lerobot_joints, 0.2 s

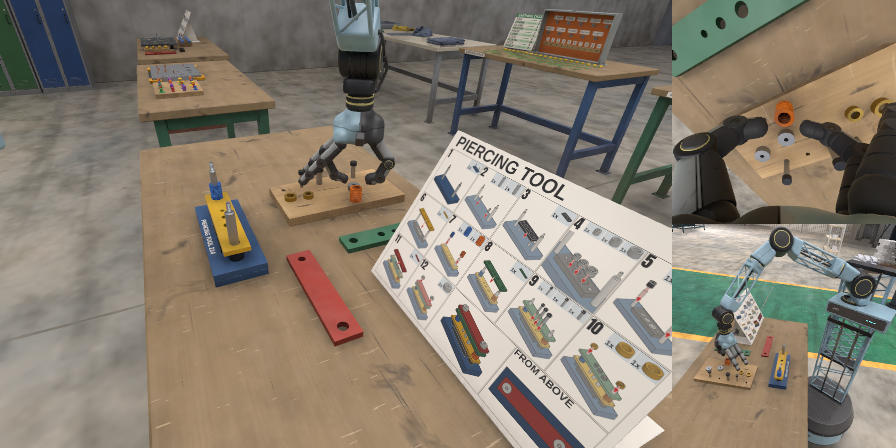R joints 54 67 28 83 -42 41 -99, 673 -444 72, 0 -1 -100, -3 100 -1, 39, tips 0 -32 158, 30 124 157, 0 30 160, -30 125 157. Torso joints 734. Base. Camera -144 -483 471, 84 9 -54, 12 -99 1
{"j1.pos": 53.8, "j2.pos": 66.6, "j3.pos": 28.2, "j4.pos": 83.4, "j5.pos": -42.2, "j6.pos": 41.0, "j7.pos": -99.3, "grip.pos": 25, "thumb_x.pos": 0.0, "thumb_y.pos": -32.1, "thumb_z.pos": 157.6, "index_x.pos": 30.3, "index_y.pos": 124.3, "index_z.pos": 157.3, "middle_x.pos": 0.0, "middle_y.pos": 30.0, "middle_z.pos": 160.1, "ring_x.pos": -30.3, "ring_y.pos": 124.6, "ring_z.pos": 156.6, "t1.pos": 733.8, "forward.pos": 0.0, "left.pos": 0.0, "turn_left.pos": 0.0}

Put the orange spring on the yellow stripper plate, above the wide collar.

{"j1.pos": 53.8, "j2.pos": 67.6, "j3.pos": 27.8, "j4.pos": 83.4, "j5.pos": -42.6, "j6.pos": 39.3, "j7.pos": -99.2, "grip.pos": 26, "thumb_x.pos": 0.0, "thumb_y.pos": -32.9, "thumb_z.pos": 157.8, "index_x.pos": 30.3, "index_y.pos": 123.4, "index_z.pos": 157.8, "middle_x.pos": 0.0, "middle_y.pos": 30.2, "middle_z.pos": 160.0, "ring_x.pos": -30.3, "ring_y.pos": 124.3, "ring_z.pos": 156.7, "t1.pos": 733.8, "forward.pos": 0.0, "left.pos": 0.0, "turn_left.pos": 0.0}
